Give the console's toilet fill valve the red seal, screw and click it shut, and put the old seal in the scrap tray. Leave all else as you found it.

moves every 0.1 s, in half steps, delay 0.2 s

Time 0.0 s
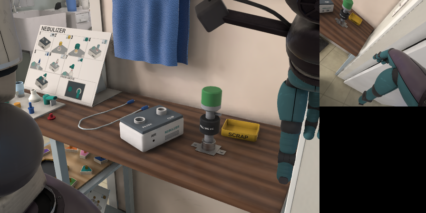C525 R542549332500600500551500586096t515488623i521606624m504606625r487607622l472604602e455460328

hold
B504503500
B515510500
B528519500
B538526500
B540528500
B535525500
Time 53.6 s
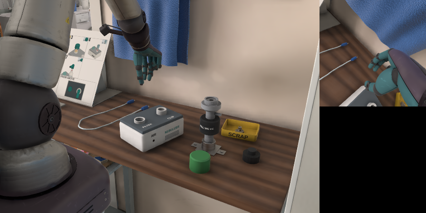C525 R480580493500600500537500593033t515523624i524571626m507571625r490540566l478539560e454472399

R356514514501532498500
R357516511501532498500
R357522511501532498500
R358526509500530500500
R361532508500530500500
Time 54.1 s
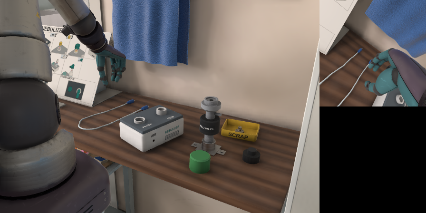C525 R448583496500600500560500580033t515523624i524571626m507571625r490540566l478539560e425478402

R361538506502528501500
R364546505502528501500
R368554505500526500500
R377562504500524500500
R388568504500520500500
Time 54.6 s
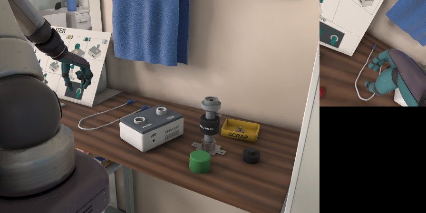C525 R420592499500600500575500566033t515523624i524571626m507571625r490540566l478539560e405490405

R408564503500516500500
R431556504500514500500
R460536503
hold
hold
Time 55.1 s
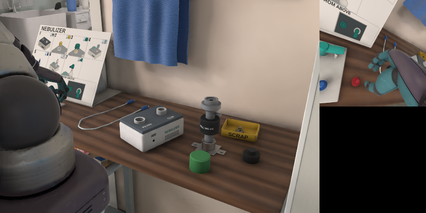C525 R402603500501600500582500557033t515523624i524571626m507571625r490540566l478539560e394504408

R499498497
hold
hold
R501498498
hold
R503498499
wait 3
R499516493t500505500i500494500m500495500
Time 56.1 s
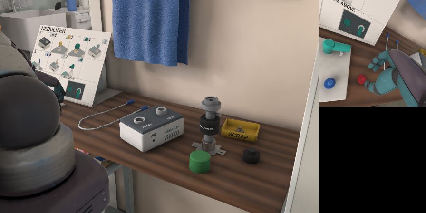C525 R401605500500600500583500557033t515523624i524571626m507571625r490540566l478539560e394505409

R496536490
R495548487t500505500i500494500m500495500
R497546490t500504500i500494500m500495500
R499534493t500504500i500494500m500495500
R500524496t500504500i500494500m500495500
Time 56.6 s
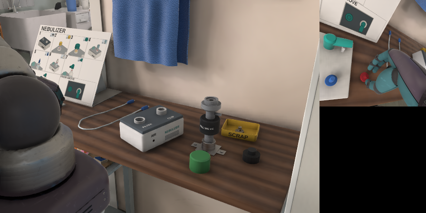C525 R400611499500600500583500556020t515529624i524563626m507564625r490540566l478539560e392508410

Rt500504500i500494500m500495500
Rt500504500i500494500m500495500
R501500498t500504500i500493500m500495500
Rt500505500m500495500
Rt500500499i500497499m500494500
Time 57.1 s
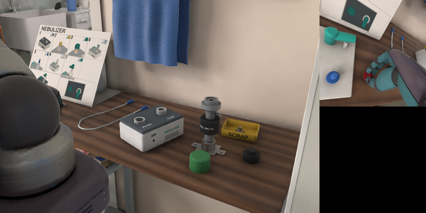C525 R400615499500600500583500556006t515534625i524554626m507556625r490540566l478539560e392510410

Rt501504499i499495498m500499499
Rt501509497i499495498m499498498r500500499l501500498
Rt502514496r500500497
R501482498m500498499l501500497
R503454497t503513496i499497499m500496498r500500497
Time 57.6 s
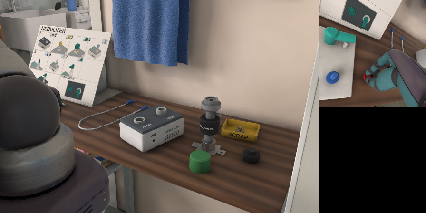C525 R400615499500600500583500556002t513535624i524549625m506554625r490540564l479539558e392510410

R516420493m500495498r500500497l501500497
R537398485500502500500t504513497r500500497
R561394473500504500500i499496499r500500497l500500498
R583402465500504500500t505513496r500501497l500500498
R599416458500504500500i498495498m499494497l500500498
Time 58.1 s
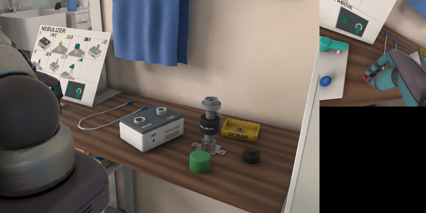C525 R405600497500600500583500556001t513536624i524550626m507554625r490540560l479539555e396500406

R611430455500504500500t503510497m499495498r500501498l500501498
R617442451500506500500t502507498m500496498
R621450448t501509497r499501499l500501499
R623456449500506500500t501508498l500501499
R625462448t501509497r500501499
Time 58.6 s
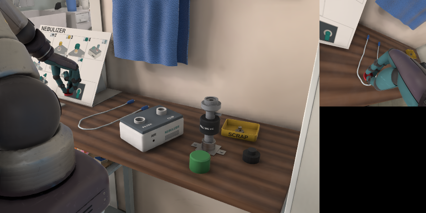C525 R429585487500600500585500553001t515536624i524552626m507554625r490541557l479540552e406484398

R627466448500506500500t501511497i498492497m499496498r500501499l500501499
R628470446t501510497i498493498r500501499
R628472446500506500500t501508498i498494498
R628476446500506500500t501508497
R628476446m500497499
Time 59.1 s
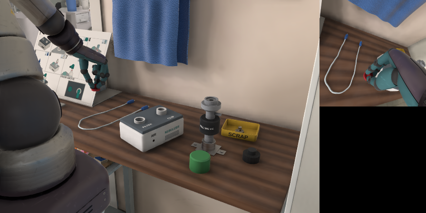C525 R453579478500600500586500550001t515537624i524551626m506553625r490542556l478542551e417474392

R628478446499506497500
R628480446t501508498
R628482446501506498500m500496498
R628482446500506500500
R628484446
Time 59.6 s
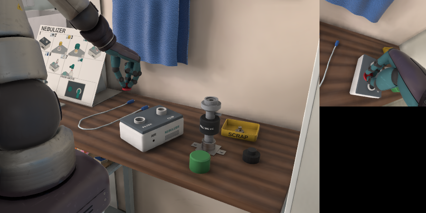C525 R479575468500600500588500547001t514536624i524551626m506554625r490542556l478542551e428469388

R628484446500504500500
R630486447500504500500
R630488445501506498500
R630488445
R628488446501504498500
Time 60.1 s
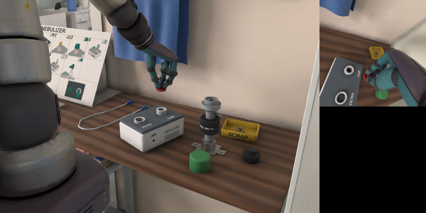C525 R506572457500600499590500544001t514536624i524551626m506553625r490542556l478542551e440466387

R625490448500504500500
R613492451
R594494461
R564496470
R535496482
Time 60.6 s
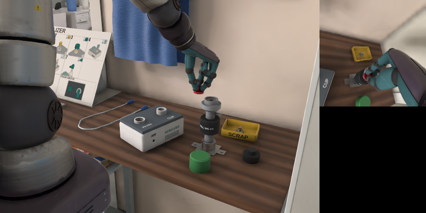C525 R530571447500600499591500542001t514536624i524551626m506553625r490542556l478542551e453466386

R515498491
hold
hold
hold
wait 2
R499500497
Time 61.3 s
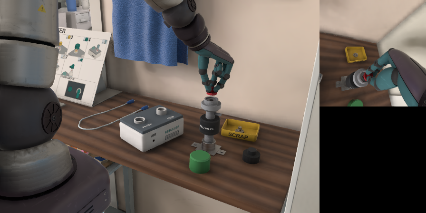C525 R535570445500600499591500542001t514536624i524551626m506553625r490542556l478542551e456466386

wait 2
R500506500
R499514502
R501522503
R500526500502498501500
R501524498502486501500
R500518496500470500500
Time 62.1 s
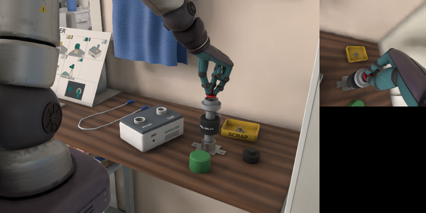C525 R535573446500600500591500542001t514536624i524551626m506553625r490542556l478542551e457467388

R502510496500458500500
R502508496500454500500
R500508496500452500500t501510497i498493498
R500506496500454500500t501512496
R499506497500466500500r500501500
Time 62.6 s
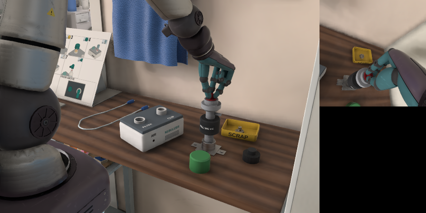C525 R535575446500600500577500564001t515536625i524551626m506552624r490542556l478542551e468466380

Rt499512496
hold
hold
hold
R499504497t498509497i498495498m500498499
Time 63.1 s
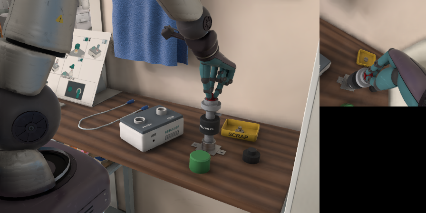C525 R535575446501600500567500574000t516536624i524551626m506552624r490543556l478542551e474466373

R499502497t499503499i500498500m500499500
Rt500499500i500501500m500501500
Rt500497500i500504501m500504500
Rt500495500i501506501m500506500
Rt499488499i500520499m500516500r500498503l500498504
Rt499491500m500514501r500499503l500499503
Rt499497500i501524496m500508501r500498506l501498506
